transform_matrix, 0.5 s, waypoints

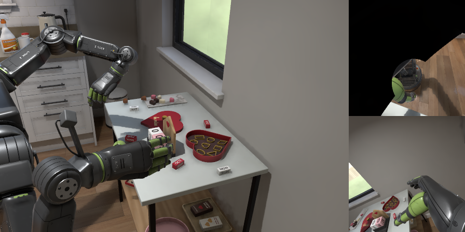R 306 -387 343, 65 66 -37, 74 -65 15, 96, tips 15 -12 123, 21 106 124, 4 106 125, -13 107 122, -28 104 102. L 405 141 229, -8 40 -91, 95 32 6, 37, tips 15 -11 125, 15 -83 126, 6 -43 74, -10 -40 66, -21 -39 59. Base. Camera 36 -864 709, 53 70 -47, 80 -60 2
right matrix: 0.141 0.743 0.654 0.306 0.369 -0.653 0.662 -0.387 0.919 0.148 -0.366 0.343; gripper: 0.096; thumb: 0.015 -0.012 0.123; index: 0.021 0.106 0.124; middle: 0.004 0.106 0.125; ring: -0.013 0.107 0.122; little: -0.028 0.104 0.102
left matrix: -0.316 0.945 -0.079 0.405 0.857 0.321 0.403 0.141 0.406 0.060 -0.912 0.229; gripper: 0.037; thumb: 0.015 -0.011 0.125; index: 0.015 -0.083 0.126; middle: 0.006 -0.043 0.074; ring: -0.010 -0.040 0.066; little: -0.021 -0.039 0.059
base: 0.000 0.000 0.000

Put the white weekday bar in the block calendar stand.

right matrix: 0.142 0.743 0.654 0.306 0.371 -0.653 0.661 -0.386 0.918 0.149 -0.368 0.344
left matrix: -0.316 0.946 -0.080 0.406 0.857 0.320 0.403 0.142 0.407 0.059 -0.912 0.228; thumb: 0.015 -0.012 0.124; middle: 0.006 -0.044 0.074; ring: -0.010 -0.041 0.065; little: -0.021 -0.039 0.060
base: -0.011 -0.013 0.071
